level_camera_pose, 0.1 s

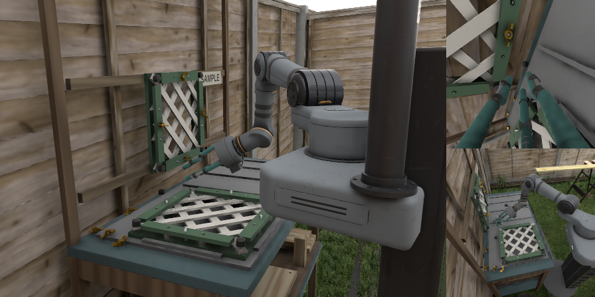R -125 384 1297, -84 50 20, 47 51 72, 37. Base. Camera 476, 0 22 98, 100 1 0
R469596574416550520547551572037 B500500500

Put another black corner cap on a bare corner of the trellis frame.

R465599578413544522543547577037
